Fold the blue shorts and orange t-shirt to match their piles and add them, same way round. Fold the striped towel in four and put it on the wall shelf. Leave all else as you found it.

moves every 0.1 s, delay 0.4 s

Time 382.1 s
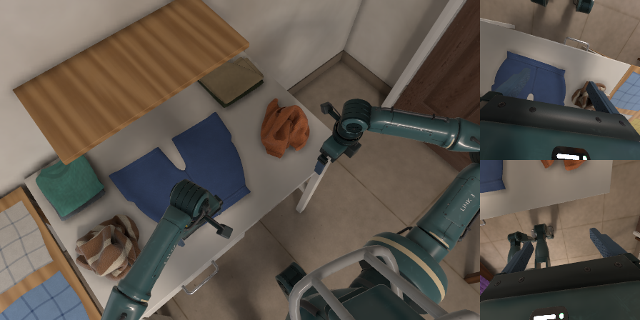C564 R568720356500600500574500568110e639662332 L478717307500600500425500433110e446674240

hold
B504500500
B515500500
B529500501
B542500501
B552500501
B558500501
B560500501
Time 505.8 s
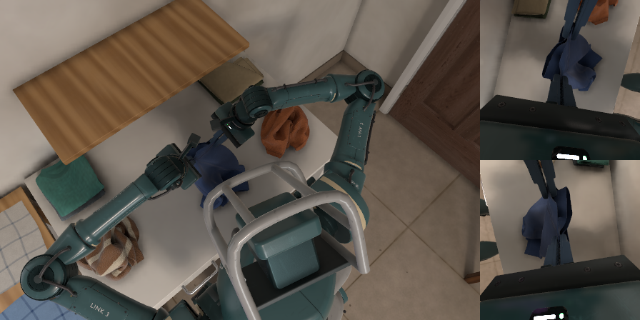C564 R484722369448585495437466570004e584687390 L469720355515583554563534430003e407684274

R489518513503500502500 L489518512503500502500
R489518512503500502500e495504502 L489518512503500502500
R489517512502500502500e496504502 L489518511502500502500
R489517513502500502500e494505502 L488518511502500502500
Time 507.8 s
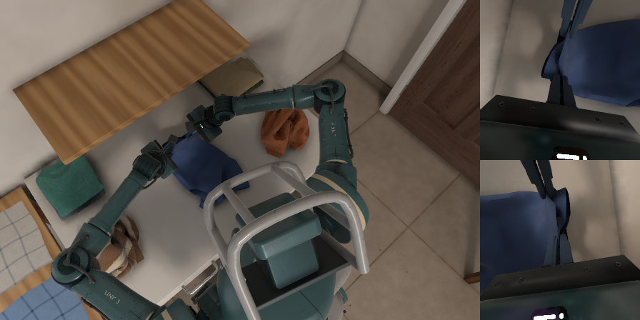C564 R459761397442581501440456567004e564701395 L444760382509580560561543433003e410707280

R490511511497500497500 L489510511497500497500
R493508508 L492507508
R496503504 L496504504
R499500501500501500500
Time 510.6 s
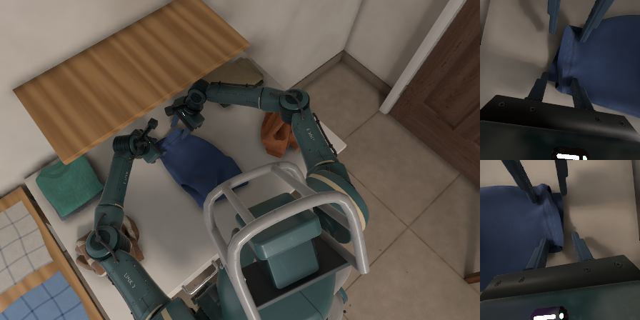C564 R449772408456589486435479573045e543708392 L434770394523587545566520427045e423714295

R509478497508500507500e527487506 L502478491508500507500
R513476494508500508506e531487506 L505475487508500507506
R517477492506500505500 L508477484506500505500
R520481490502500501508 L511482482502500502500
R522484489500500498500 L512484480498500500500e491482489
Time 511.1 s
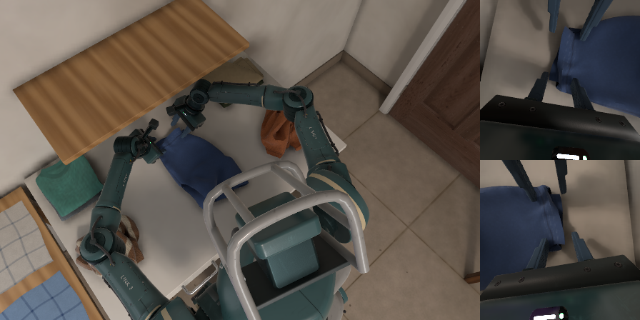C564 R450768407452587491436472572045e550705394 L434766392518585550565528429049e417711289

R525486488499500496500 L514485477495499500503e493482491
R528488486499501495500 L517487475494499499500
R530490485498501494500 L518490474493499499500
R529492484497501493500 L518491474493499499500
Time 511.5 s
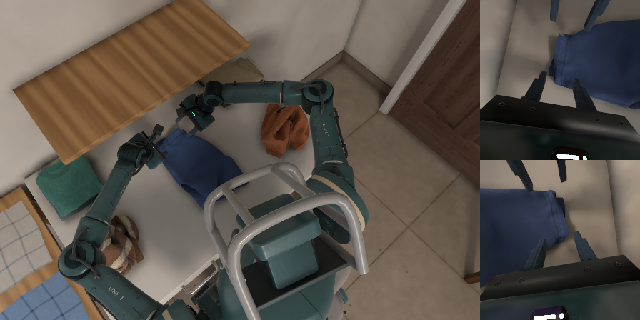C564 R458758403447585497438463569053e561699395 L438757385513582555563537431051e411704282

R529495484497501493503 L519495474492499499500
R529498483497501493500 L519498475491499498500
R528500483496501492500 L520500475491499498500
R528502482495500491500 L520501474490499497500
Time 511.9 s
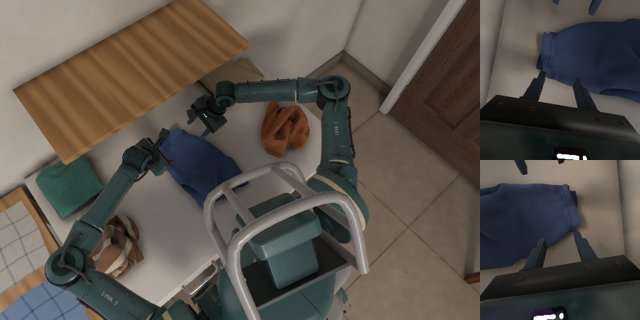C564 R470753397453588496436470571053e571695394 L445751374512587548564530429054e408699278

R527503482494500491500 L519502474490499496500
R522503485494500493500 L516502480491500496500
R516503488495500495500 L512502486493500497500
R509502493e502498499 L507502492496500498500
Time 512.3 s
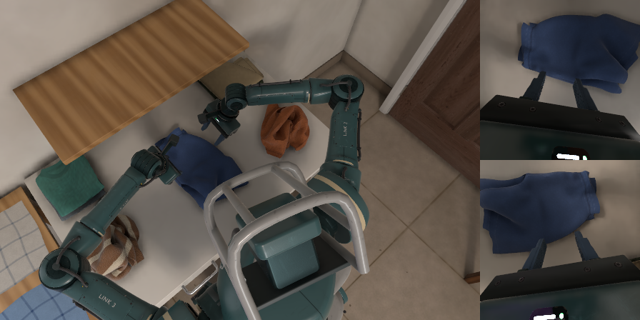C564 R482752389463593492434481573056e578695393 L453751363514592537566519427054e408697277

Re500497500 L503501497
hold
hold
hold
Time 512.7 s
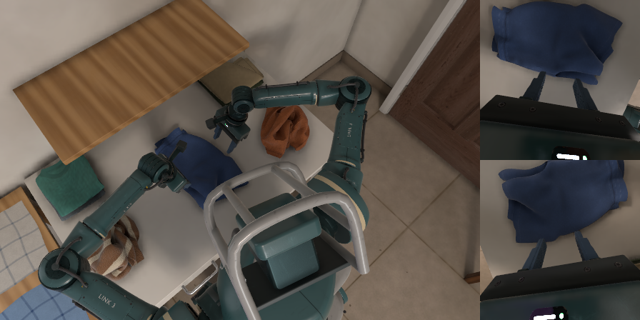C564 R491753383472595484433492574056e581695392 L459752355518595526567507426054e408696278

hold
R497502500500500499500 L500502504
R493506501499500498497 L500506508499500499500
R490510502498500498500 L500510511498500498500
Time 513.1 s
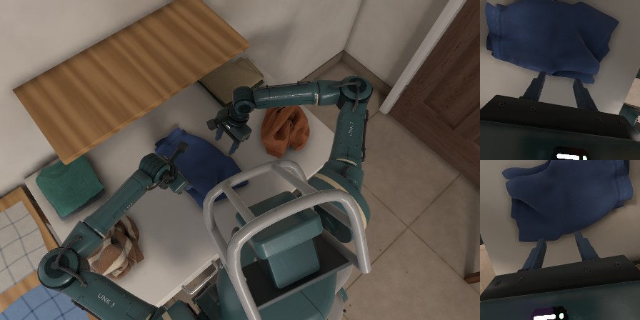C564 R491753383472595484433493574056e581694392 L460752355519595525567507426054e408696278

R489513501498500498500 L499512513498500498500
R489514501498500498500 L499513513498500498500
R490514501498500499500 L499515511498500498497
R493515501498500499500 L500515508
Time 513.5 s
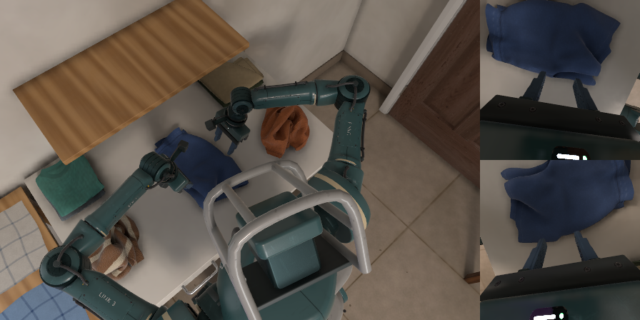C564 R489755383474595483433495574053e577695393 L460754357519595524567505426054e409697280

R495515501 L500515506499500499500
R497515501 L500515504
R498516501500500500500 L500516502
R499517501 L499517500
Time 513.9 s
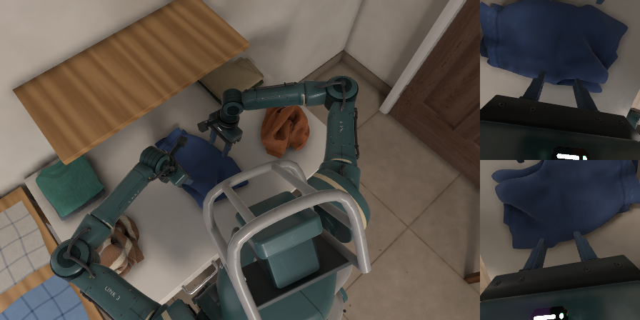C564 R485761384476595480433499574053e571697394 L459760362522595521567501426051e412701284

R500517501 L499517500
R501514501 L499514499
R501510501 L499510499
R501506500 L499505499
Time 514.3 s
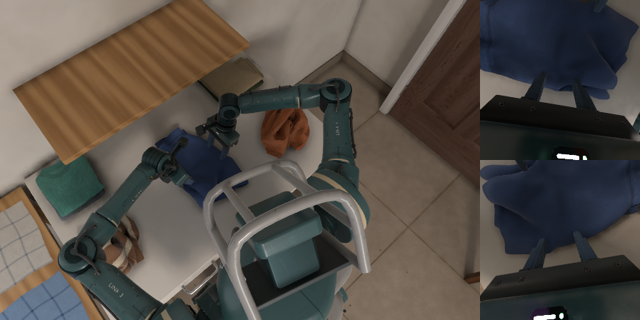C564 R484768384477595479433500574053e569700394 L460767363523595520567500426051e413705285

R500502500500500500497
R500500500500500500509
hold
hold
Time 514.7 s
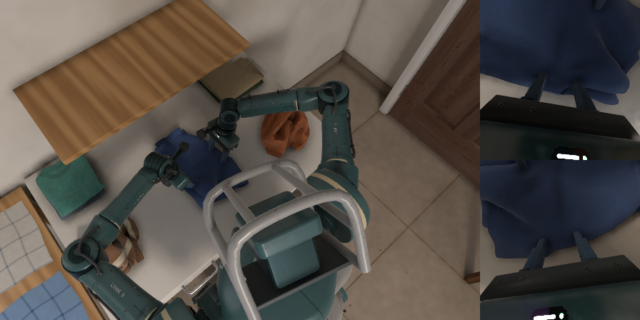C564 R484774385477595479433500574053e569703394 L459772363523595521567500426051e413708285

hold
hold
hold
R500502499 L501502501
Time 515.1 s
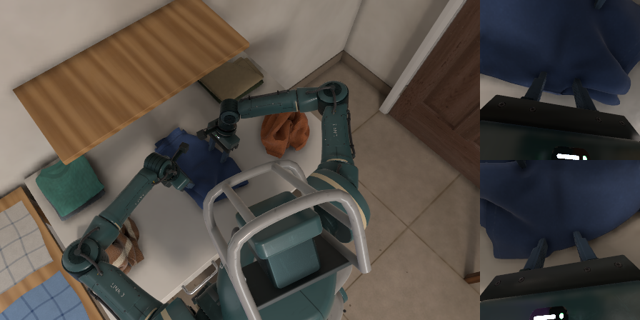C564 R484774385477595479433500574052e569703394 L459772363523595521567500426051e413708285

R499503499 L501503501
R499504499 L501504501
R499503499 L501504501
R499503499 L501504500
R499504499
R499504500 L501504500
R500504500
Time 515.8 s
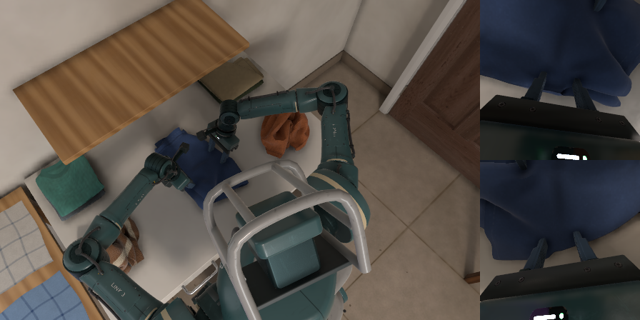C564 R484775384477595479433500574052e569703394 L459773363523595521567500426051e414708285

hold
hold
hold
hold
hold
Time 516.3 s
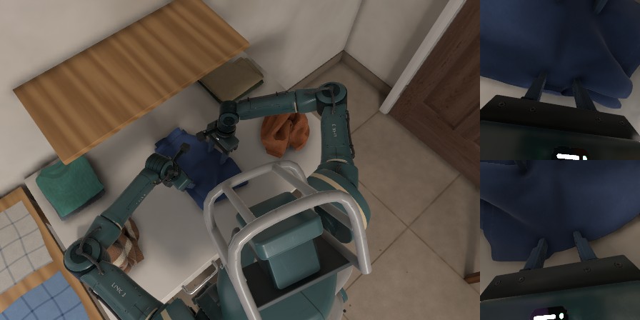C564 R484775384477595479433500574052e568703394 L459773364523595521567501426051e414708285

hold
R500504500500500500494 L501504500499500500495
hold
hold
hold
R500504500500500500494 L500504500500500499494
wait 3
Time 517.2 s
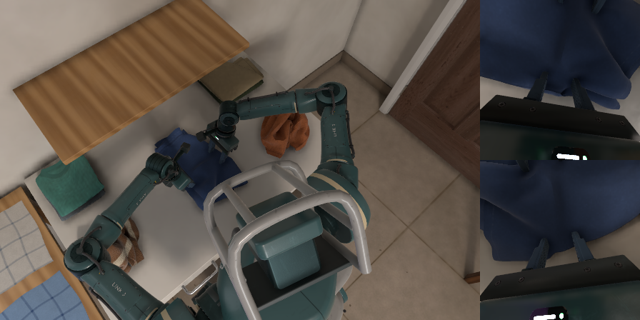C564 R484775384477595479433500574047e568703394 L460773364522595521567501426046e414708286

R501504500500500500494 L501505499499501500495
hold
L500504499
R500505500
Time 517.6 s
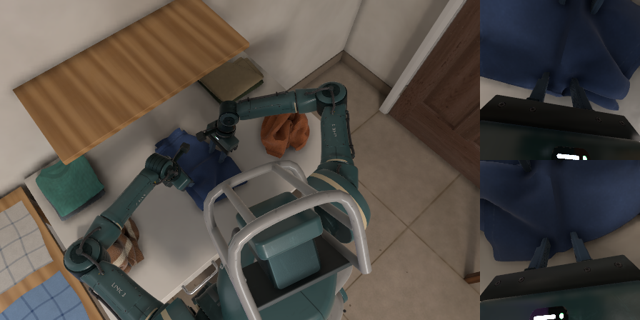C564 R483775384477595479433500574041e568703394 L460773364523595522567501426041e414709285

R500505500500500499494 L500505499499500500493
R501504500
hold
hold
R501505500500500500495 L501504499499500500495
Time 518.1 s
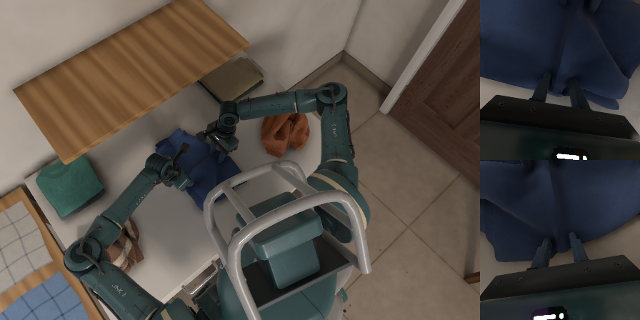C564 R483775384477595479433500574031e568703394 L460773364523595522567501426032e414709286

hold
L500505499
hold
R501504501500500499494 L500505499499500499493
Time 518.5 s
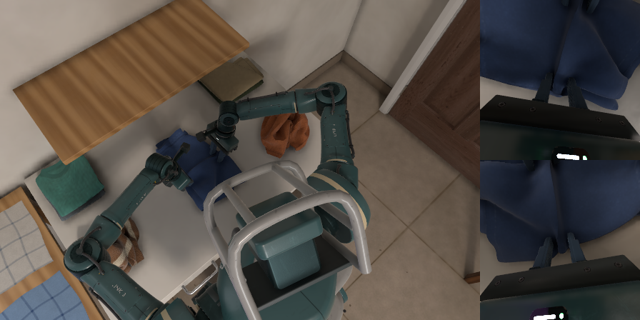C564 R483775384477595480433499574025e568703394 L460773364523595522567501426026e414708286

hold
R500505500
hold
R501505500500500500493 L500505499499500500494
hold
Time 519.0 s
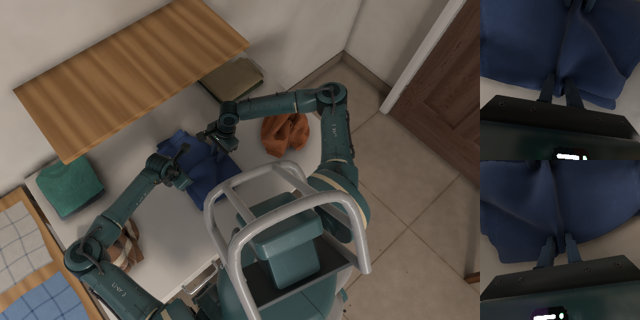C564 R483775384477595480433500574020e568703394 L460773364523595521567501426020e414709285

R501504501
hold
R501505501500500499493 L500504499499500500492
R501505500500500499493 L500505499499500500492
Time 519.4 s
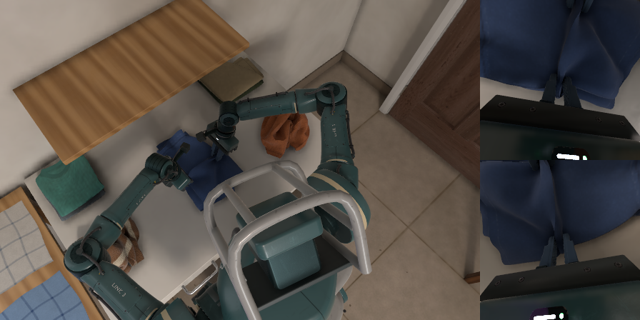C564 R483775384477595480433499574014e568703394 L460773364523595521567500426015e414709285

R501505500500500499495 L500505499499500500495
R501505500500500500495 L500505499499500500495
R501505500499500500495 L500505499499500500495
hold
R501505500500500499500
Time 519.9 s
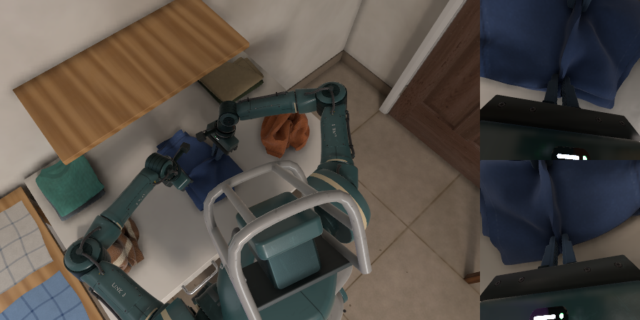C564 R483775384477595480433499574009e568703394 L460773364523595521567500426010e414709286

L500504499
hold
L500505499
R501504500
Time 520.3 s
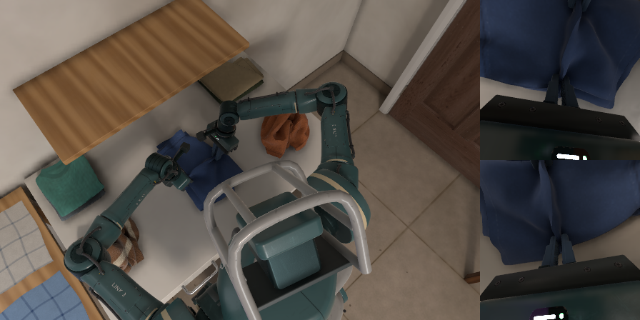C564 R483775384476595479433500574009e568704394 L460773364523595521567500426008e414709286

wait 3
R501499500500501500500 L500500499500500501500
R501493500501501501500 L500493499501500502500
R501484501503501502500 L499485499502501503500
R501477502504501503500 L499478499504501504500
R500475502505501504500 L499476500505501504500
R500477501505501505500 L499477500505501505500
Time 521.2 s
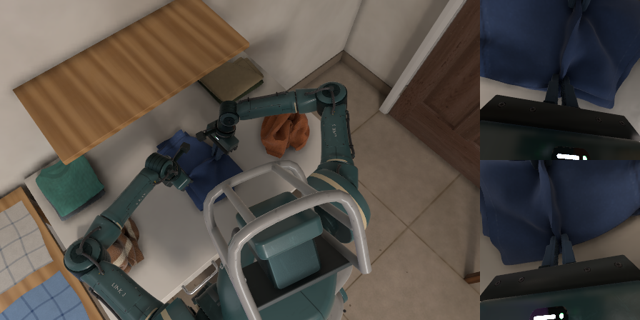C564 R483775384476595480433499575008e569703394 L460773364522595522567501426008e414708285

R500477502506501505500 L499477501506500506500
R500478502507501506500 L499477501507500506500
R499478502508500507500 L498478501508500507500
R499479501509500508500 L498479501508500508500
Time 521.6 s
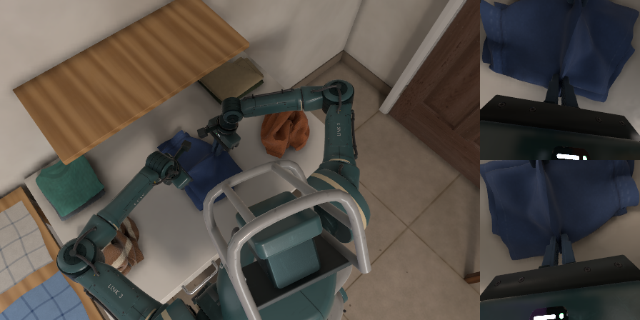C564 R483765385471595486435491575008e574699393 L459763363517595527566509425008e412702284

R499479502509500508500 L498480501509500508500
R499480502509499508500e513493497 L498481501509500508500
R499482502509499508500e510493496 L497482501509500508500
R499484502509500508500 L497483502508500508500e499488497
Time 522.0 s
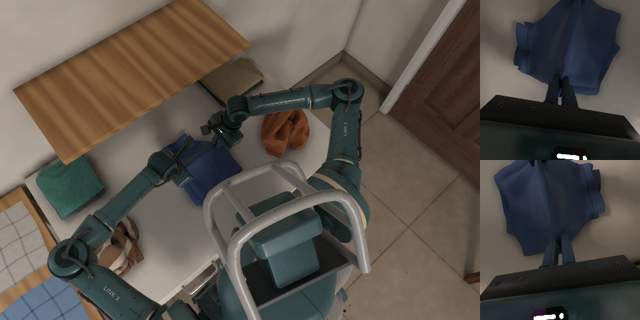C564 R483756385462592497437476574008e579697392 L459754364508592538564524427008e411695282

R499485503509500507500 L498484502508500507500
R498484504509500507500 L498483502508500508500
R498486503508500507500 L497487502508500508500
R498485504508500508500 L496486503509500508500
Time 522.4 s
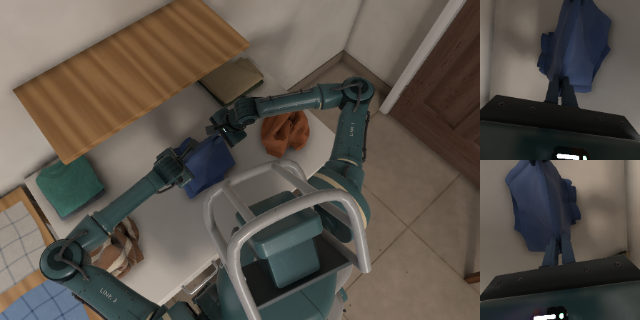C564 R483747386451587509440459569008e584694391 L458746364497587550560541431008e410690280

R498486504509500508500 L496486503509500507500
R497487504509500507500 L496487503508500507500
R497488504508501507500 L496488503508500508500
R497489505508501508500 L496489504508500508500
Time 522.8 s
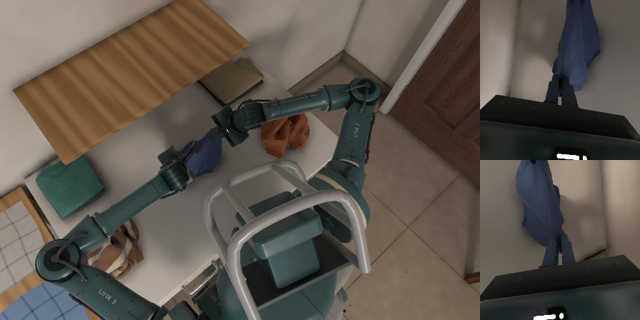C564 R482741387442579520445444563008e588694390 L457739366488579560554556437008e410687280

R497490505509500508500 L496490504508500507500
R497491505509500507500 L496491504509500508500
R497493505508500507500 L495493503508499508500
R496494506508500507500 L495495504508499507500
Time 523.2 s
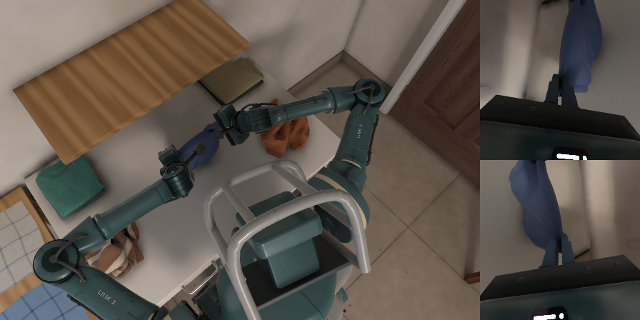C564 R480735389434569529453431555008e590694389 L455733367480569570547570445008e410685280

R495495507509500507500 L494495506508500507500
R494495508509500508500 L493495506508500508500e501501502
R493495509508500508500 L492495507508499508500e502499503
R493495510508500507500 L492495508508499508500
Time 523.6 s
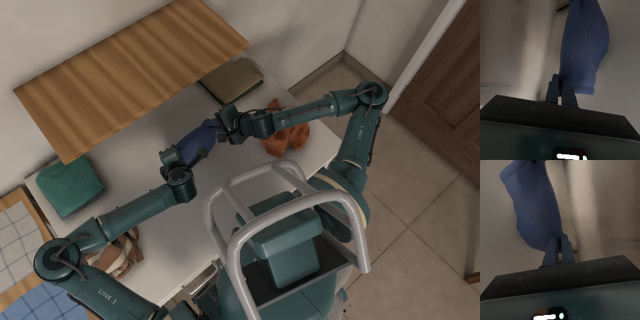C564 R479731391427557537461420545008e592696388 L454729369473557578539581455008e410686280

R492496510509500507500 L491496509508499508500
R491496511509500508500 L491496509509500508500e504496505
R491497511508500508500 L493497510508500507500e519459513
R492497511508500507500 L492497510508499507500e541428522
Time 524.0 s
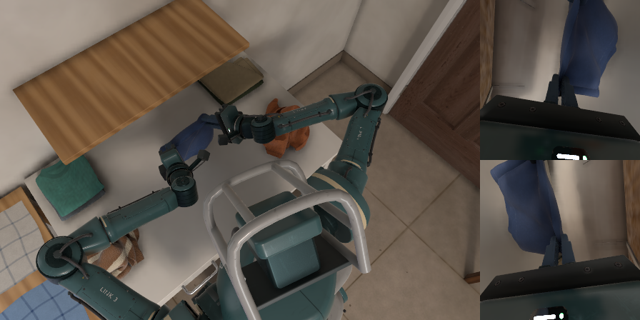C564 R476729394421543543470411534008e592699388 L451727372467543584529589466008e411686282

R493497510507500506500 L491497508506499506500e551431522
R494498507505500505500 L491497506505499504500e549451518
R496499504 L493498503503499502500e532474511
R499500502501500501500
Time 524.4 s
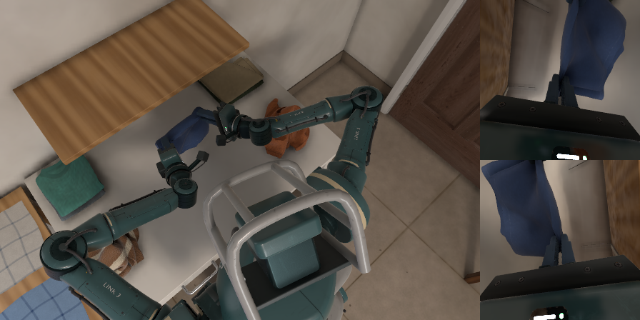C564 R472727398417528547480405522008e590702389 L448726376463528588519596478007e420671287

L499500499
hold
hold
hold
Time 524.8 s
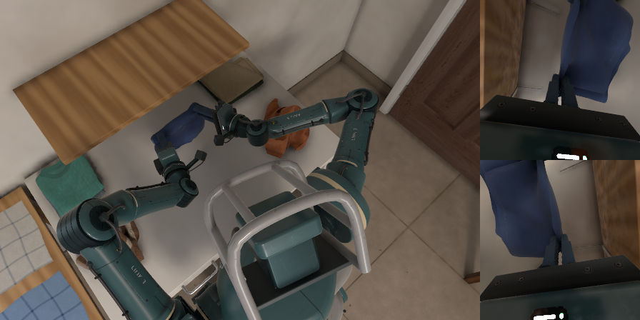C564 R470726401415520549486402516008e589704389 L445725379461520590513598484007e434657292

hold
hold
hold
hold
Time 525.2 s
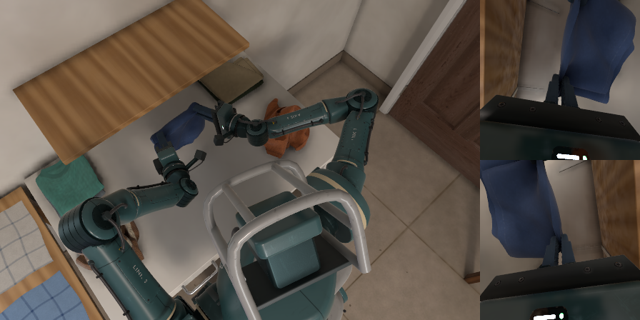C564 R470726401415520548486402516008e589704389 L445725379461520590514598484007e434657292

hold
hold
hold
hold
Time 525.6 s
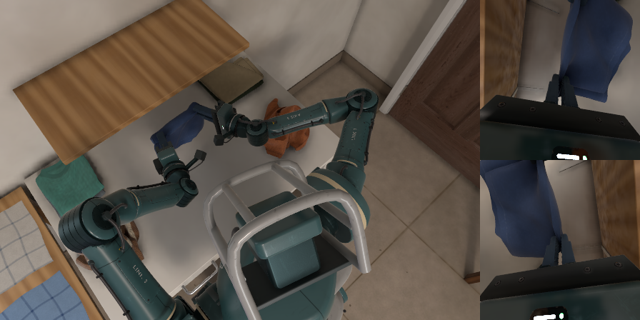C564 R470726401415520548486402516008e589704389 L445725379461520590514598484007e434657292

hold
hold
B500499500
B500496500
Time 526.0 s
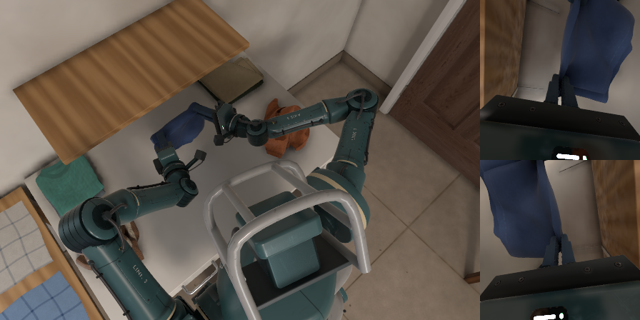C564 R470726401415520548486402516008e589704389 L445725379461520590514598484007e434657292

B500492500
B500487500
B500482500
B500478499
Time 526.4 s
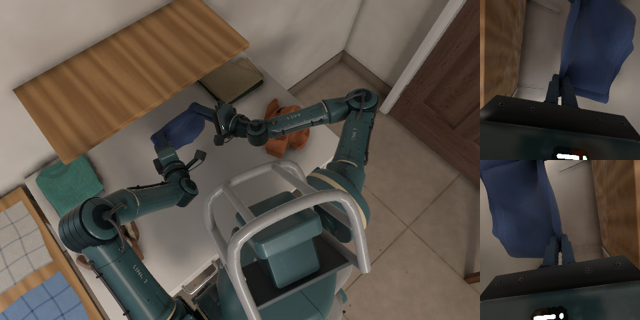C564 R470726401415520548486402516008e589704389 L445725379461520590514598484007e434657292

B500475499
B500473500
B500470500
B500467499
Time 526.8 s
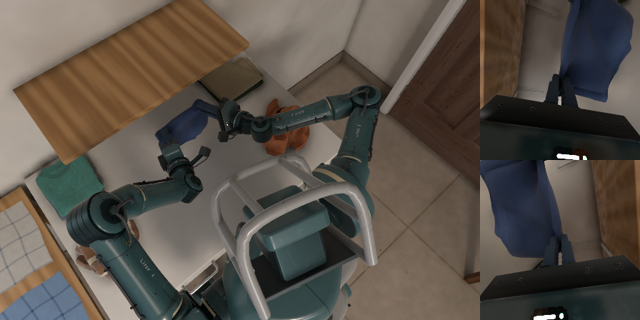C564 R474726405415520548486402516008e595704394 L450725383461520590514598484007e440657297

B500464499
B500463500
B500463500
B500463499
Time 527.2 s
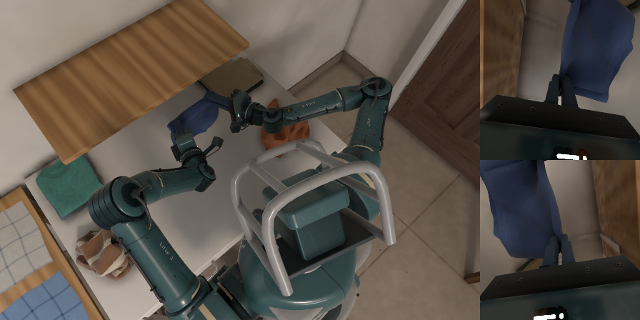C564 R484726413415520549486402516008e605704403 L459725391461520590514598484007e449657306

B500463499
B500463499
B500465500
B500467500
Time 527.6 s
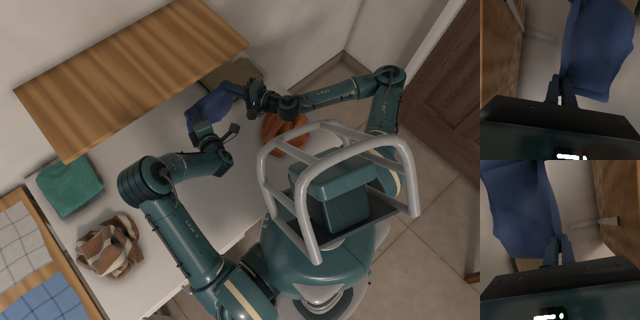C564 R496726424415520549486402516008e617704414 L471725402461520590514598484007e461657317

B500469499
B500471499
B500475500
B500479500
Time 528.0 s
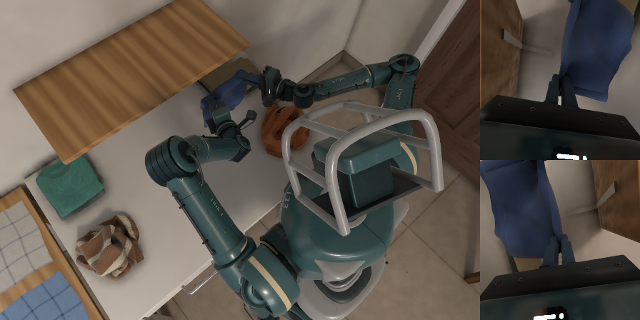C564 R508727435415520549486402516008e628704424 L483725413461520590514598484007e473657328

B500482500
B500486500
B500491500
B500495499
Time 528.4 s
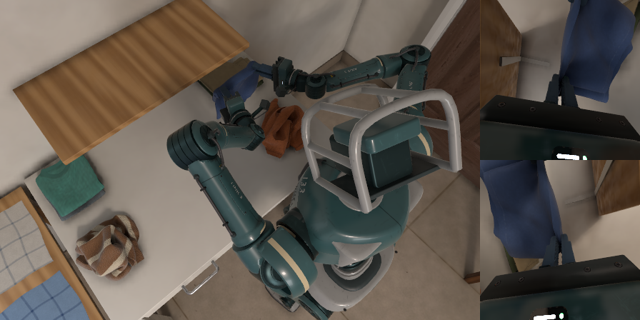C564 R517727443415520549486402516008e637704431 L493725421461520590514598484007e481657336

hold
hold
hold
R500500500500500500500 L500500500
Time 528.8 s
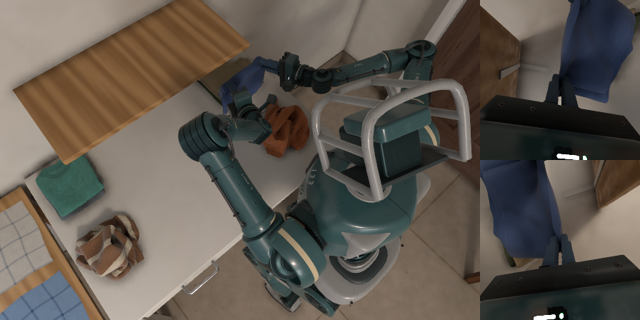C564 R521727447415520549486402516008e640704434 L497725425461520590514598484007e485657339

hold
hold
hold
hold
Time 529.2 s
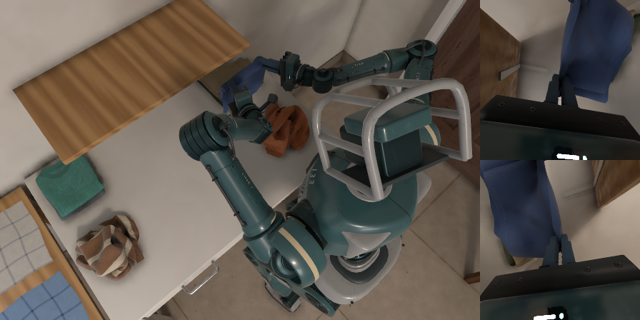C564 R521727447415520549486402516008e640704434 L497725425462520590514598484007e485657339

hold
hold
hold
hold
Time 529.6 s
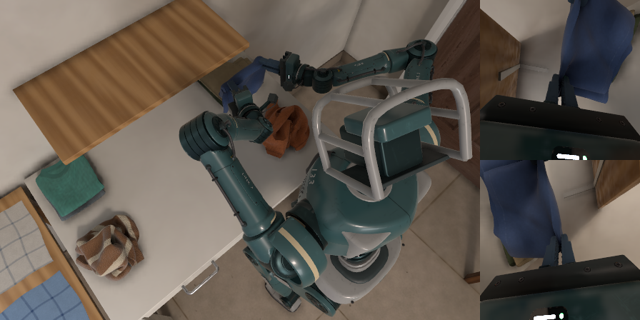C564 R521727447415520549486402516008e641704434 L497725425462520590514598484007e485657339

hold
R499500505 L498500505e503499502
R497500511 L496500511500501500500e507498504
R495500518500501500500 L494500518e510498506
R494500522 L492500522e513499508
R493500523500501500500 L491500524500501500500e514500509
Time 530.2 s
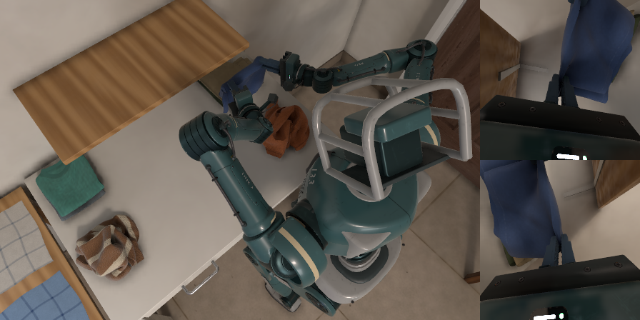C564 R521727448415520549486402516008e640704434 L497725426462520590514598484007e485657339

R492499524 L491500525e514501510
R491499524500501500500 L490500524501501500500e514503511
R490500523500501500500 L489501523e512505510
R489501523 L488501523e509507509
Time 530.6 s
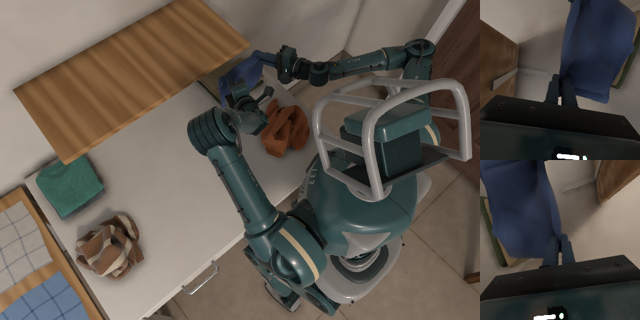C564 R519727457416520550486402516008e638704435 L494725435463521591514598483007e490657342

R489501523 L487501523e506509509
R488501523 L487501523e503512509
R488501523 L487502522
R487502523 L486503522
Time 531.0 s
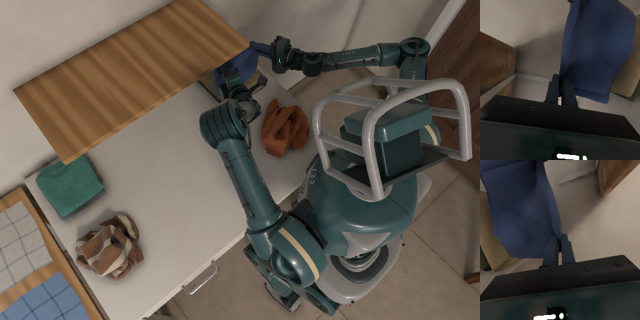C564 R514727467416520551486402516008e634704437 L489725446464520591514598484007e495659347

R487502521 L486502521
R489501517 L489502517
R492500513 L492501512
R496500507 L495500506
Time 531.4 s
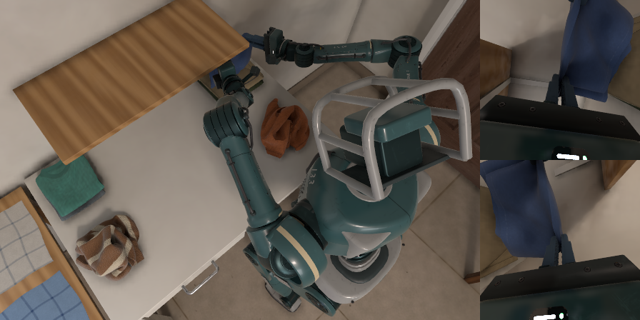C564 R509728477416520551486402516008e628704438 L484726456464520591514598484007e495665350

hold
hold
hold
hold
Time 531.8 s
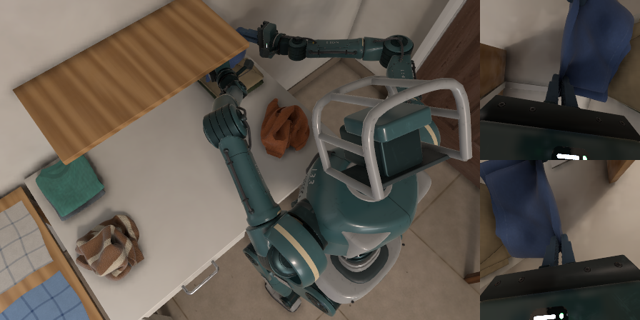C564 R505729482416520551486402516008e623704439 L480727461464520591514598484007e495670352

hold
hold
hold
hold
